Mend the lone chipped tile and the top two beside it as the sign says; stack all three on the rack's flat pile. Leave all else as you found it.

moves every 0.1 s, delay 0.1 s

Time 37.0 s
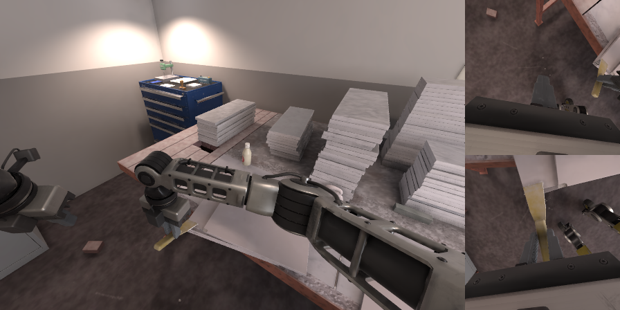C534 R459614320498600497592500460018e528564303 L408589312498594534600500506000e372554234 E491534

R502500497
R491500502
R485500505
R487500504
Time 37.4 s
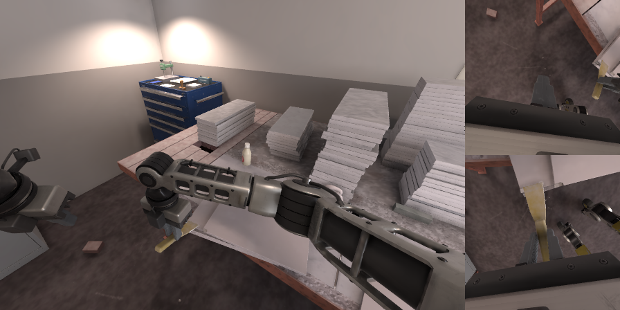C534 R458614320499600497592500460018e530565303 L408589312498594534600500506000e372554234 E491534

R497500500
R508500495
R514501493
R513499493
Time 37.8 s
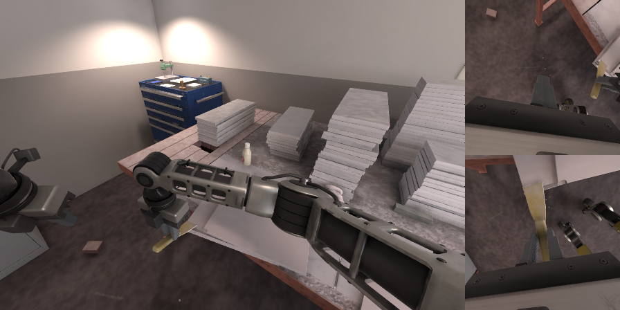C534 R458614319498600497592500460018e528565303 L408589312498594534600500506000e372554234 E491534

R508492496
R503485499
R500481500
R500481500
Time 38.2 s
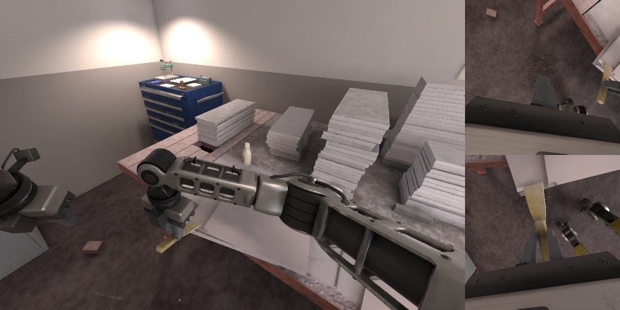C534 R461610318498600497592500460018e532565304 L408589312498594534600500506000e372554234 E491534

R500488500
hold
hold
R523497491496501502500e527505505
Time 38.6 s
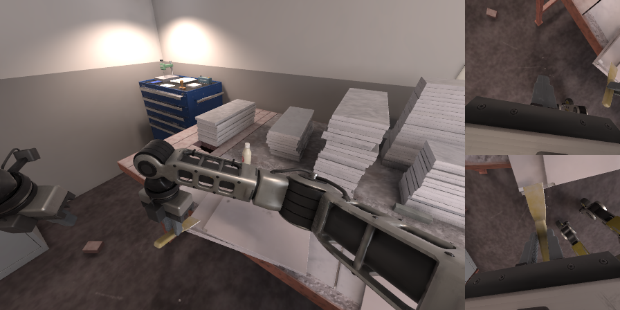C534 R461606318499600497592500460018e532563305 L408589312498594534600500506000e372554234 E491534

R544496483492501503500e552503510
R542505485492500503500e548505506
R525515490495500501500e529509499
R510518494497500500500
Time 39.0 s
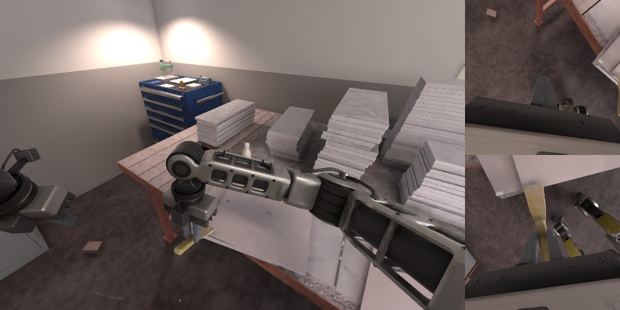C534 R475607313494599489591501460018e546565307 L408589312498594534600500506000e372554234 E491534

R502514499
R495508502
R489504504
R485502505
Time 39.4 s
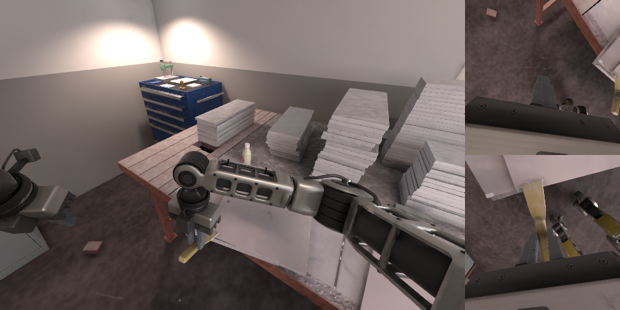C534 R475612312495599487591500459018e549568306 L408589312498594534600500506000e372554234 E491534

R486501505
R496501500
R507501495
R514501492
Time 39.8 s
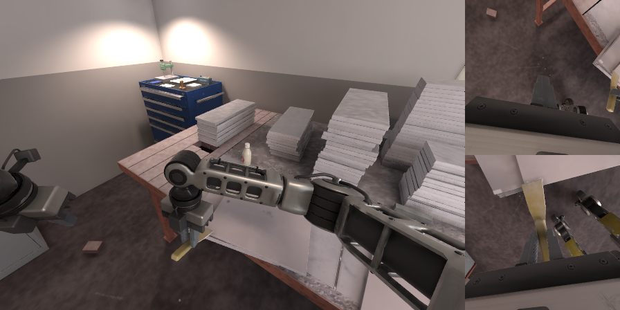C534 R472612313495599488591500460018e545567306 L408589312498594534600500506000e372554234 E491534

R513501493
R503501498
R492501502
R485500504
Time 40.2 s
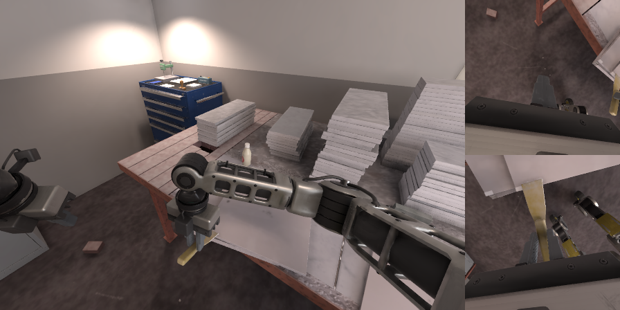C534 R475612311495599487591500459018e549568306 L408589312498594534600500506000e372554234 E491534

R486500504
R497501500
R508501495
R514500493
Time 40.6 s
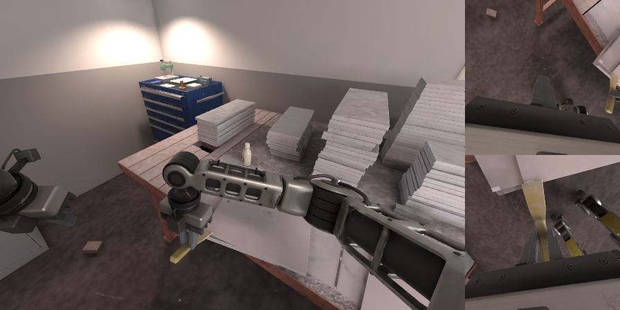C534 R472612312495599488591500460018e544568306 L408589312498594534600500506000e372554234 E491534

R513499493
R508492495
R503485498
R500480500
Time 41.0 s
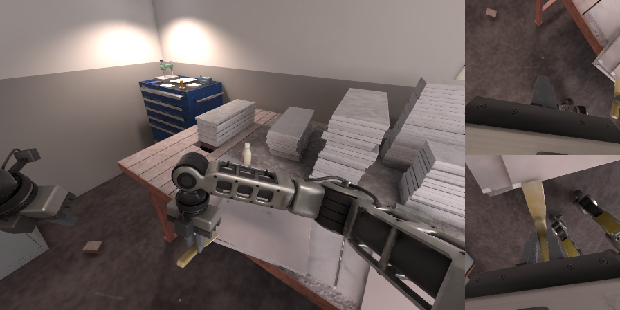C534 R476610309494599487591500459018e549569306 L408589312498594534600500506000e372554234 E491534

R500481500
R500488500e500491504
hold
hold
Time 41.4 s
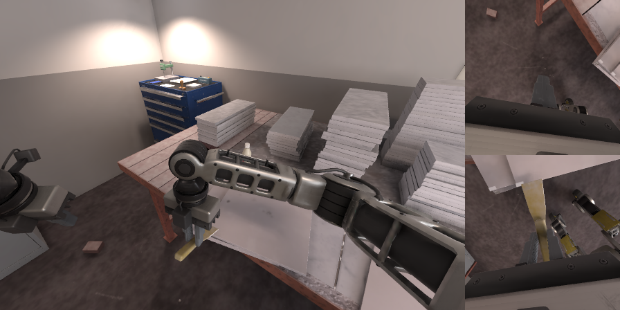C534 R476603309494599487591500459018e549565307 L408589312498594534600500506000e372554234 E491534

hold
R480505514498500501500
R462510527495500502500
R463516525495499502500
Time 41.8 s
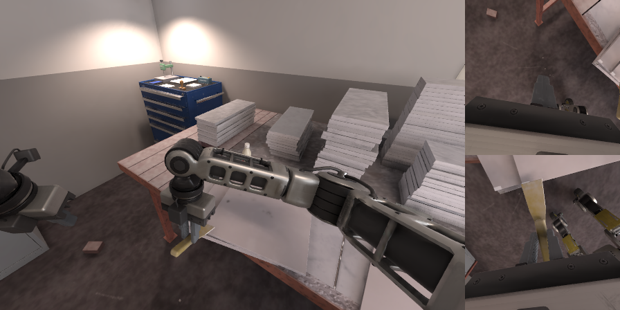C534 R470605313494599484591500459018e546564308 L408589312498594534600500506000e372554234 E491534

R476520516498499502500
R490519508500500502500
R496516503
R493510502
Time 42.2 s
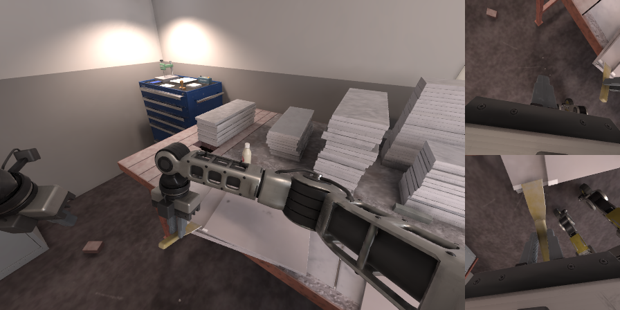C534 R462612319491598481592500460018e534564305 L408589312498594534600500506000e372554234 E491534

R488504503
R485501505
R486501504
R496501499
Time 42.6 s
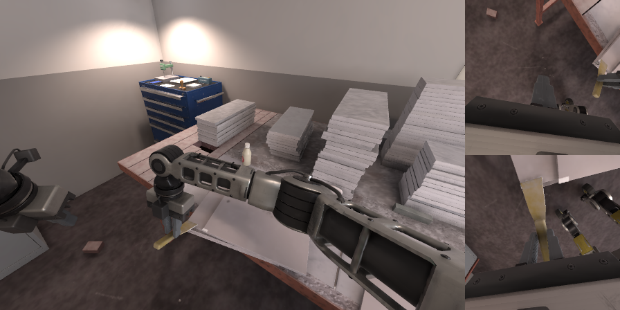C534 R457614321492598481592500460018e529563304 L408589312498594534600500506000e372554234 E491534

R507500495
R514500493
R513500493
R502501497
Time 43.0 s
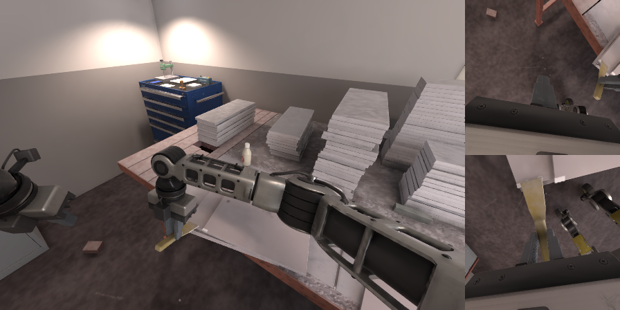C534 R460614319491598482592501460018e531565304 L408589312498594534600500506000e372554234 E491534

R491501502
R485500504
R485499504
R491493503
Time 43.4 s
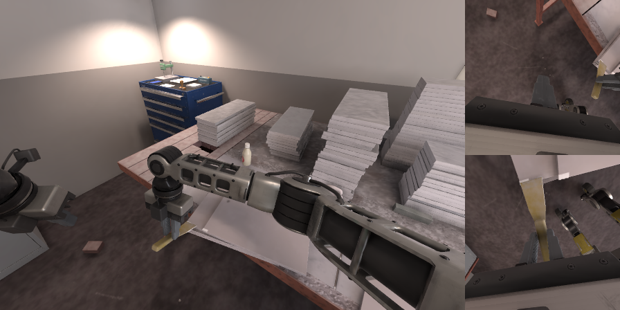C534 R457614320492598481592500460018e529564304 L408589312498594534600500506000e372554234 E491534

R497485502500500500500
R499481500
R500482499
R500489500
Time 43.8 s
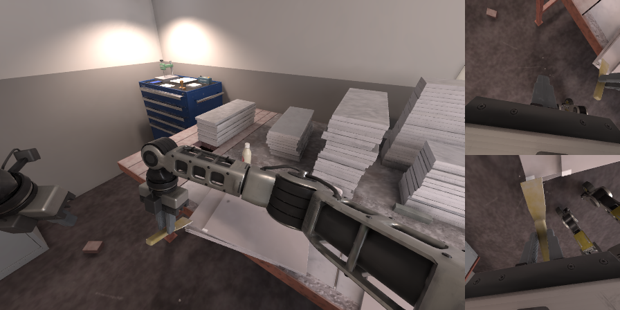C534 R455608320491598481592500460018e526561304 L408589312498594534600500506000e372554234 E491534

hold
hold
hold
R524496503504494500500e526500509 L519487503500505500500
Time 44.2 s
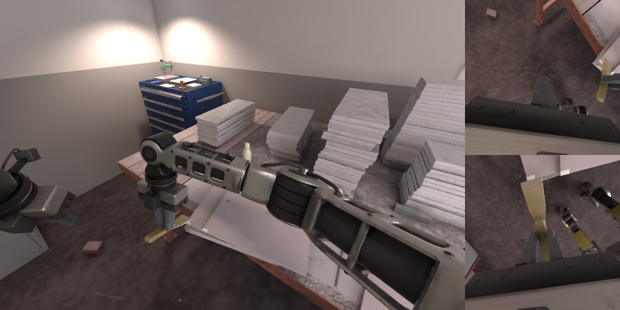C534 R455606320492598481592500460018e526560304 L408589312498594534600500506000e372554234 E491534

R548491506508487500500e550501515 L539478506500510500500
R560489509509484500500e559502513 L549493508500511500500
R559489508508484500500e558500508 L545516506500511500500
R558489507508484499500e557496504 L526517504500507500500
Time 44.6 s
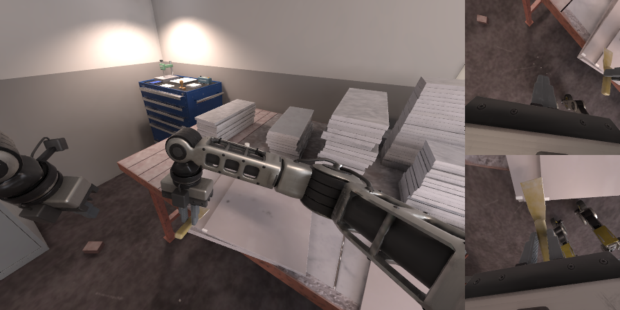C535 R474602323494599491597504477018e542560308 L424586315502594534600500493000e376558244 E491534

R558488507509484499500 L509506501
R559489507509484499500 L501500500
R558489508509485500500
R558489508509485500500
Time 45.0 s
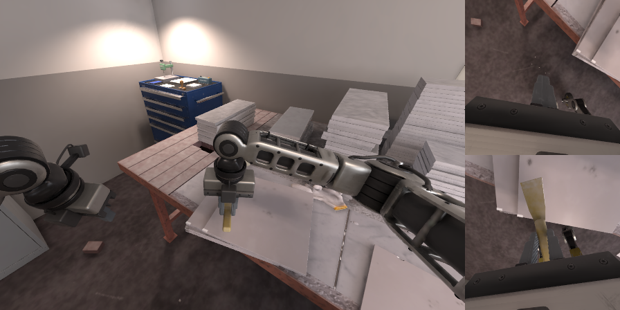C534 R499598326495600503600505501018e567559309 L428589315504594534599500489000e379562248 E491534

R558489508509484499500
R557488508509484499500
R556488508509485500500
R556488508509485500500e553484464
